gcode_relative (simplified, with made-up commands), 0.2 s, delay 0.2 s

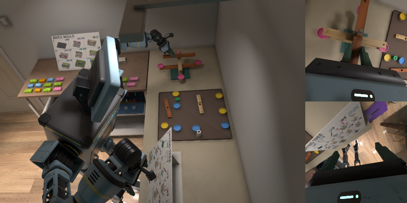R 430 -199 403, 0 0 -100, 0 -100 0, 110. L 191 812 193, 48 22 -85, 40 -91 -1, 25. Base. Camera 727 -471 1274, -35 56 -75, 91 39 -12

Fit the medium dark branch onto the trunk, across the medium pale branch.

T2 G91 G1 X-0.1 Y0.1 Z-10.2 A-0.3 B-0.2 C-0.3 S17.0
